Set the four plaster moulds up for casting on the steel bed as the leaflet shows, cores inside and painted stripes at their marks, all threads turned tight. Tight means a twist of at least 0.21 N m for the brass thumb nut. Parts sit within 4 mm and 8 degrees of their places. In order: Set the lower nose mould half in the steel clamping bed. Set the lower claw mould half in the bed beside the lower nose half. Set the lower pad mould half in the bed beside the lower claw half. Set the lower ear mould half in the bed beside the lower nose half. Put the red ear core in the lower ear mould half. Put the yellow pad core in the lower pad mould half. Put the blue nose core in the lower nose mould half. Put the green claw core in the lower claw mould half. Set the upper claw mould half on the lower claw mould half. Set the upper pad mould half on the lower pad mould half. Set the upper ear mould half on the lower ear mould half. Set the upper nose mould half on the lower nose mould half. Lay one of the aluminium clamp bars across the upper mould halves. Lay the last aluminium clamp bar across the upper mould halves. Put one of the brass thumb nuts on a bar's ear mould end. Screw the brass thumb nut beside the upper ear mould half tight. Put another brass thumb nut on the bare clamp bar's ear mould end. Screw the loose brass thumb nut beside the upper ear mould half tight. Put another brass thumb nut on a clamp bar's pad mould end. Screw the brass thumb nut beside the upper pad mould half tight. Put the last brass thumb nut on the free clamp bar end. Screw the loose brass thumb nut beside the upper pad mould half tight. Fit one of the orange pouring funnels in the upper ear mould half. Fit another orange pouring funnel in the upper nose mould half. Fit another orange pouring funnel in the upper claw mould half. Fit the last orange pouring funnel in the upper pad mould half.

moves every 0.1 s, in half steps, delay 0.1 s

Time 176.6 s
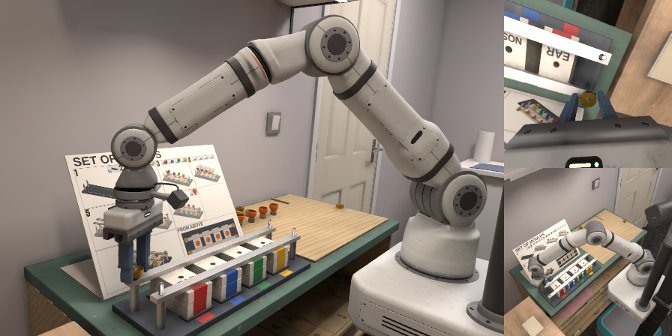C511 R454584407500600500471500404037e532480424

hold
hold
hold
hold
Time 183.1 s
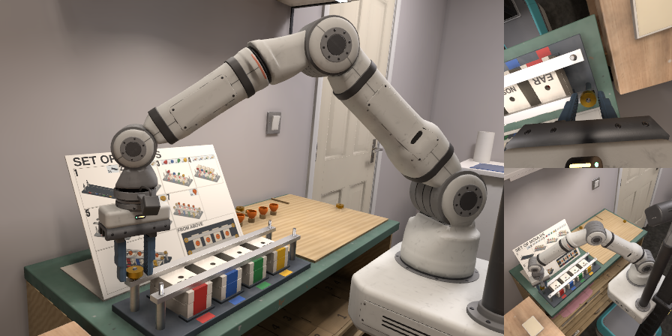C511 R454584407500600500427500432037e532480424

R500498500500430500500
R500498500500472500500
hold
hold
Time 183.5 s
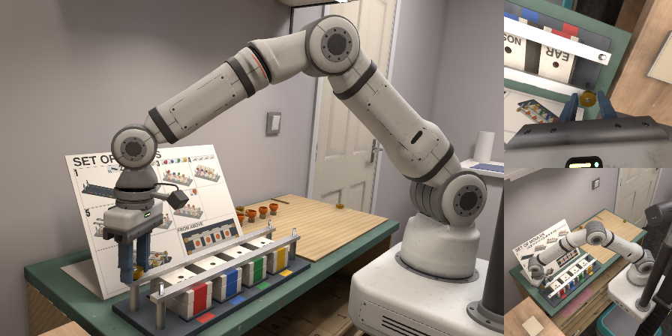C511 R454584407500600500471500404037e532480424

R502500500500502500485
hold
R500500500
hold
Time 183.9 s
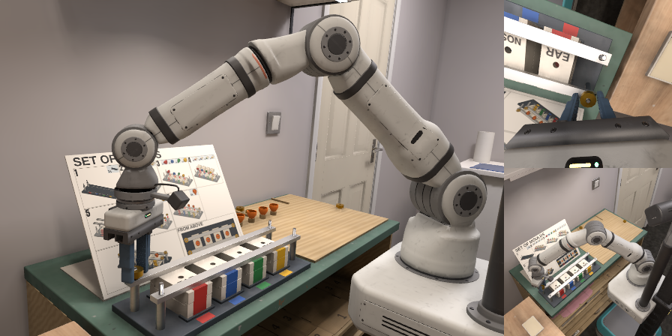C511 R454584407500600500471500404029e532480424

hold
hold
R500500502500508500494
R500500502500546500500
R500500502500590500500
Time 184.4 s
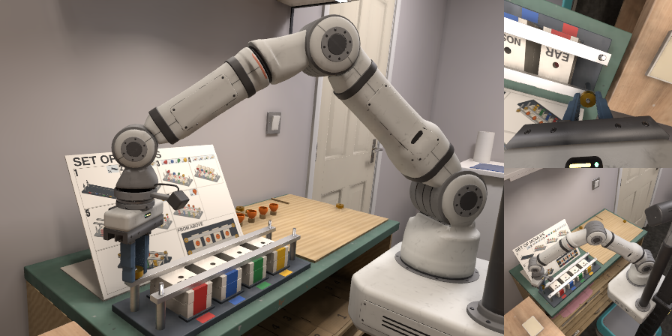C511 R454584407500600500469500405027e532480424

R500500502500612500500
R500500502500618498500
R500500502500618498500
R500500502500618498500
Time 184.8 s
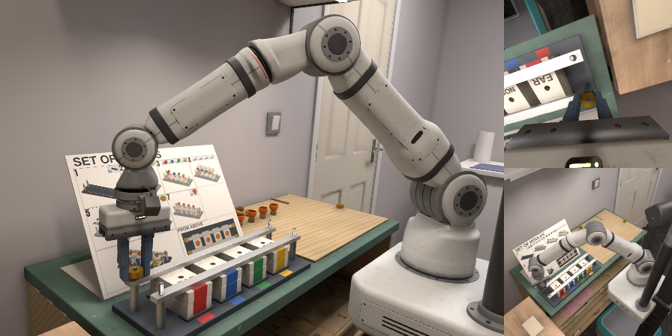C511 R454584407500600500414500449027e532480424

R500500502500618498500
R500500502500620498500
R502500502500620498500
R502500502500618498500
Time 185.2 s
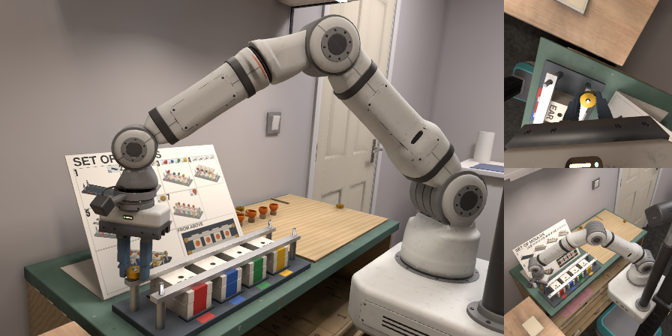C511 R454585407500600500405500530027e532480424

R502500502498618498500
R502500502498618498500
R502500502498618498500
R502500500500618498500
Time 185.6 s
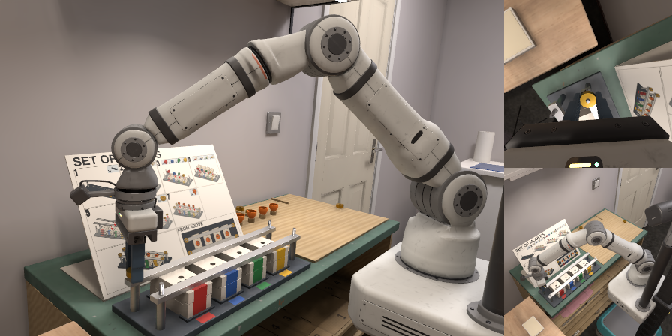C511 R454585407500600500459500591027e532480424

R502500500498620498500
R502500500498620500500
R502500500498618500500
R502500500498616500500
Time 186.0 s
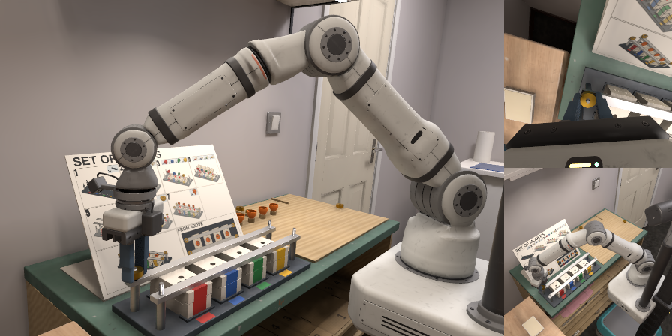C511 R454585407500600500542500591027e532480424

R502500500498616500500
R502500500498618500500
R502500500498618500500
R502500500498616500500
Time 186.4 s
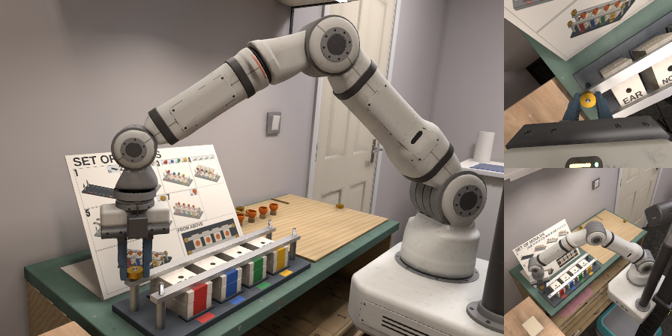C511 R454585407500600500596500529027e532480424

R500500500500616500500
R500500500500618500500
R500500500500618500500
R500500500500610500500
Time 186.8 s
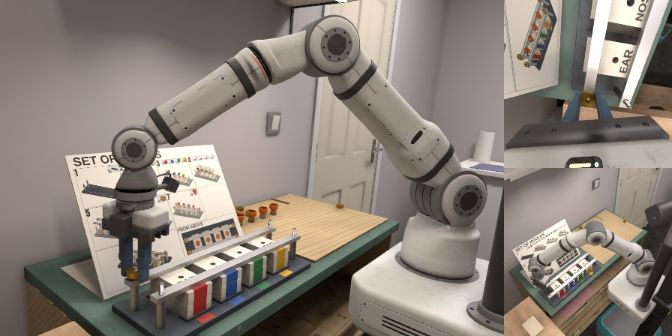C511 R454585407500600500585500447027e532480424

R500500500500570500500
hold
R500500500498504500500
hold
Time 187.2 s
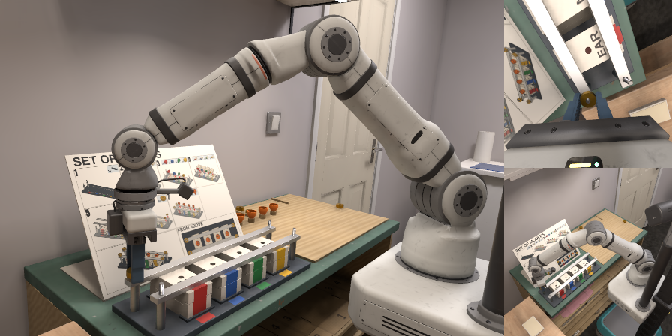C511 R454585407500600500547500412027e532480424

hold
R500500500500500500510
hold
hold
hold
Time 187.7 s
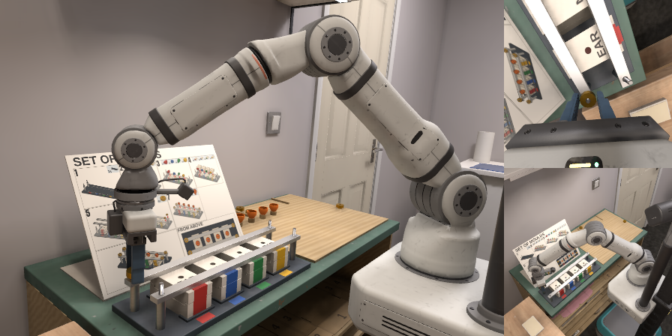C511 R454585407500600500547500412037e532480424

R500498500500492500500
R500498500500452500500
R500500500500410500500
R500500500500388500500
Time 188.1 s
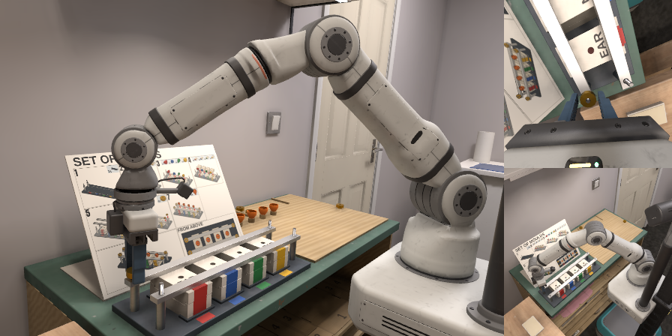C511 R454585407500600500559500419037e532480424

R500500500500382500500
R500500500500380500500
R500500500500380500500
R502500500500382500500
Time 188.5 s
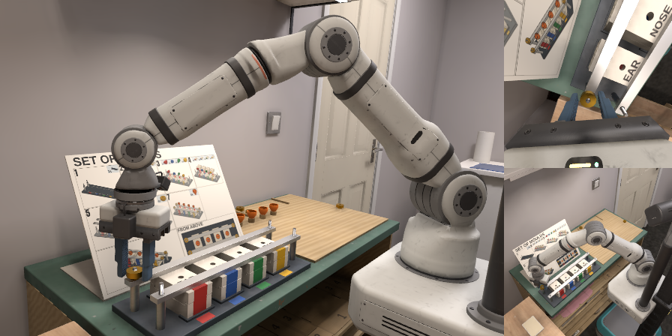C511 R454585407500600500599500489037e532480424

R502498500500382500500
R500498500500382500500
R500500500500382500500
R500500500500382500500
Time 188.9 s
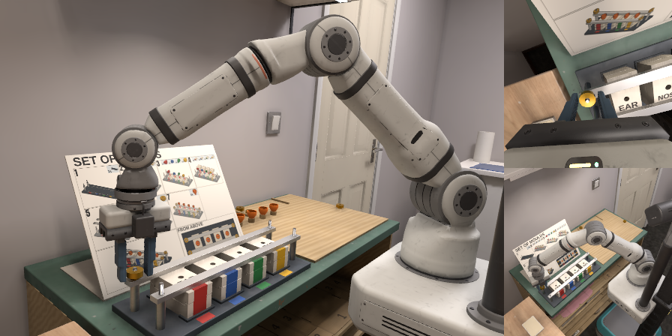C511 R454585407500600500574500568037e532480424

R500500500500382500500
R500500500500380500500
R500500500500380500500
R500498500500382500500
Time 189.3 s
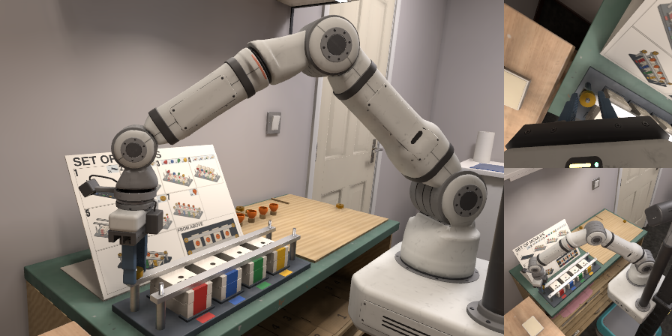C511 R454585407500600500497500600037e532480424

R500498500500382502500
R500500500500382502500
R500500500500382500500
R500500500502382500500
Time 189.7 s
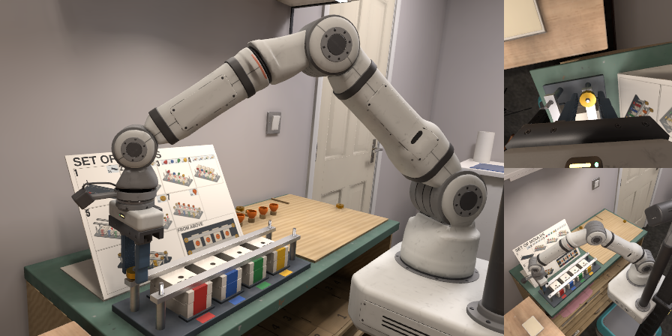C511 R454585407500600499423500563037e532480425

R500500500500382500500
R502500500500380500500
R500500500500388502500
R500500500500428502500
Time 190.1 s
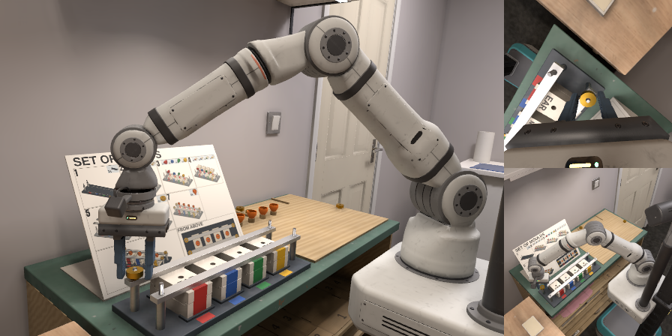C511 R454585407501600500402501483037e532480424

hold
hold
hold
R500498500500500500485
hold
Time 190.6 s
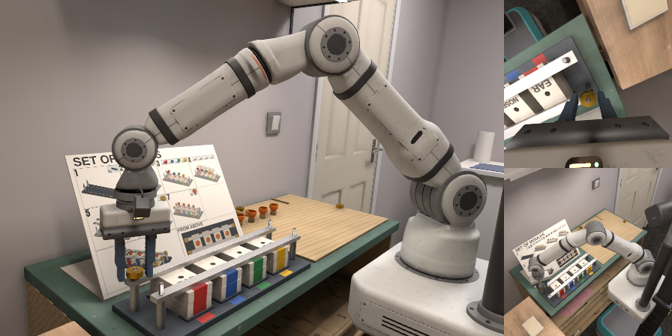C511 R454585407500600500412500453037e532480424

hold
hold
hold
hold
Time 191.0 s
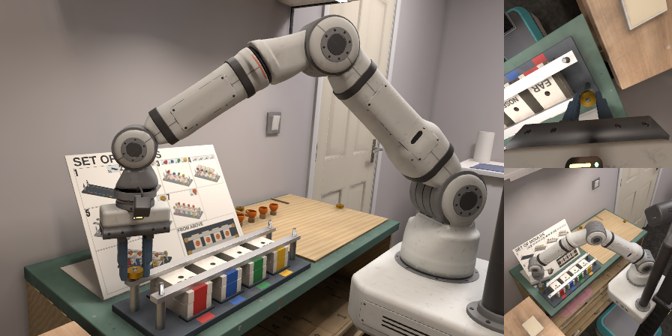C511 R454585407500600500412500453027e532480424

R502500500500526500494
R502500500500574498500
R502500500500610498500
R502500500500620498500
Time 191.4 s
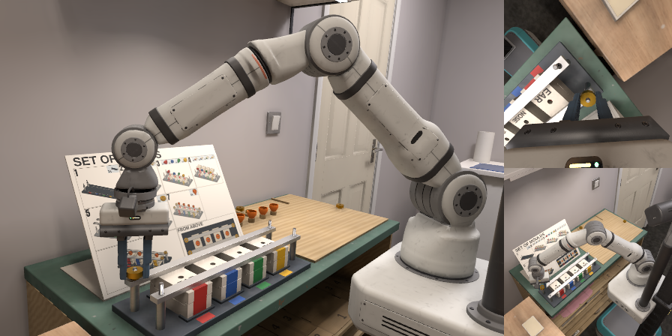C511 R454585407500600500401500485027e532480424

R500500500500622498500
R500500500500622498500
R500500500498624498500
R500500500498624500500
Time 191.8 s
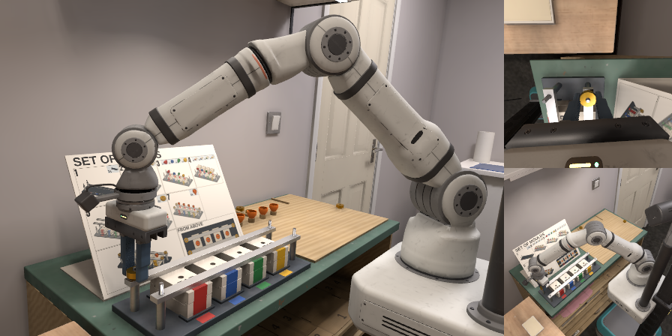C511 R454585407500600500425500566027e532480424

R500500500498622500500
R500500500498622500500
R500500500498622500500
R500500500498624500500
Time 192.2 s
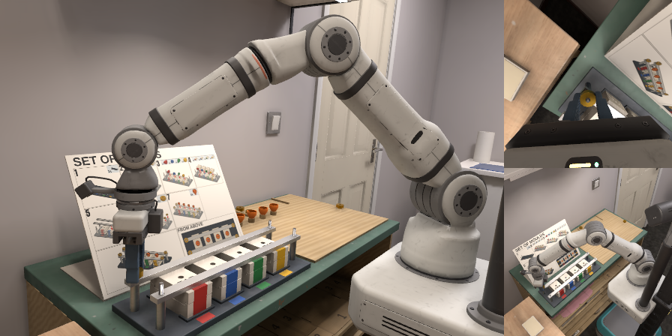C511 R454585407500600500504500600027e532480424

R500500500498624500500
R500500502498622500500
R500500502498610500500
R500500502498592500500
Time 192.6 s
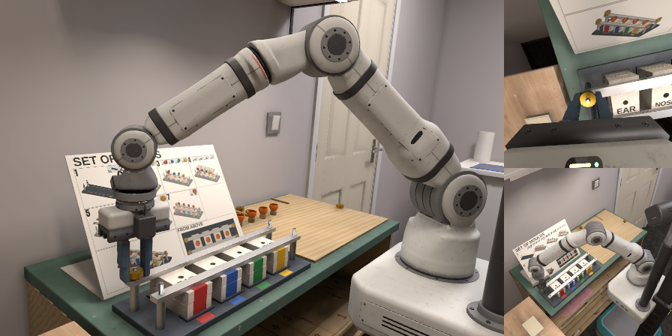C511 R454585407500600500580500561027e532480424

R500500502498572500500
R500500502500556500500
R500500502500546500500
R500500502500536500500
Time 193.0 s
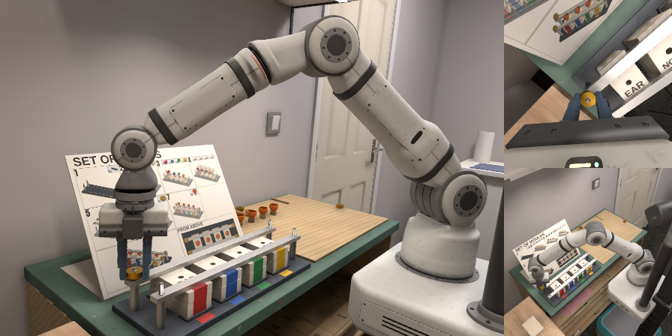C511 R454585407500600500599500516027e532480424

R500500502500526500500
hold
hold
hold
